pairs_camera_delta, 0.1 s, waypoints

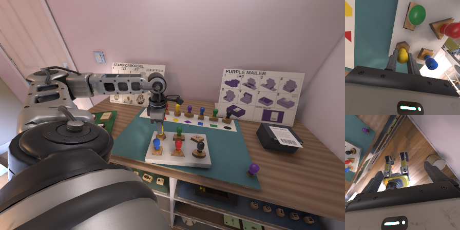R 303 61 -9, 0 82 57, 64 44 -63, 110. L -54 62 515, 0 82 57, -5 57 -82, 25. Base. Head 50 35. Camera 439, 0 -82 -57

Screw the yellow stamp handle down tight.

R: position x=+0 y=+0 z=+0 | L: position x=+0 y=+0 z=+0 rotation rx=+0.0 ry=+1.6 rz=+1.1 grip=-9 | base forward=-1 left=+0 turn_left=+0.0
